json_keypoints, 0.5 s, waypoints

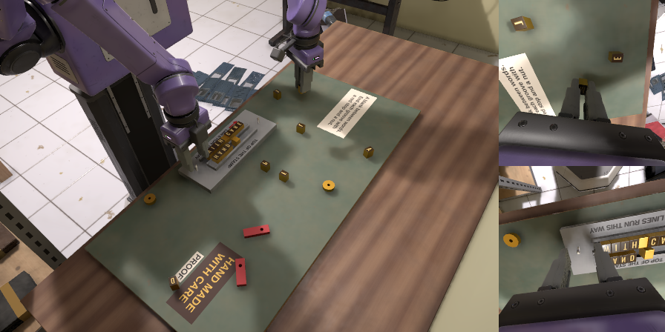R 377 -103 63, 0 0 -100, -3 100 0, 40. L 427 250 64, 0 -1 -100, -93 37 0, 13. Camera 871 -423 687, -46 46 -76, 76 64 -8
{"right": {"points": [377.1, -102.7, 183.0, 378.3, -133.1, 63.1, 376.4, -73.3, 62.9]}, "left": {"points": [426.8, 250.8, 183.6, 411.4, 256.3, 63.6, 441.9, 244.1, 63.6]}}

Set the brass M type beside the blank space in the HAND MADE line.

{"right": {"points": [479.7, -121.1, 193.3, 492.3, -148.8, 73.4, 467.9, -94.1, 73.2]}, "left": {"points": [422.1, 104.1, 202.1, 405.5, 111.4, 82.8, 415.4, 87.4, 82.7]}}
